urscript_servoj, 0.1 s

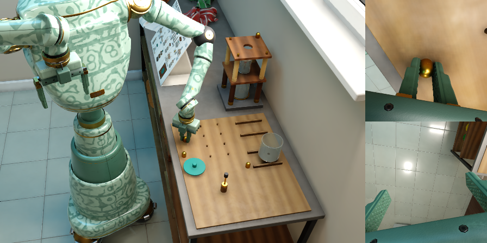R joints 132 35 -106 93 -99 119 -165, 430 -180 577, 1 0 -100, 0 100 0, 110. L joints 43 55 -92 96 68 -63 14, 310 314 23, 0 0 -100, 84 54 0, 19. Torso joints 489. Base. Camera 1304 -361 1314, -59 39 -70, 53 85 3
servoj([2.2996, 0.6164, -1.8513, 1.6296, -1.7203, 2.0730, -2.8807]) # right
rq_move(0) # right
servoj([0.7430, 0.9657, -1.6037, 1.6837, 1.1939, -1.0918, 0.2480]) # left
rq_move(211) # left
set_torso([0.489])
set_base([0.000, 0.000, 0.0000])

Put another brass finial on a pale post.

servoj([0.7474, 0.9719, -1.6026, 1.6951, 1.1981, -1.0998, 0.2523]) # left
rq_move(235) # left
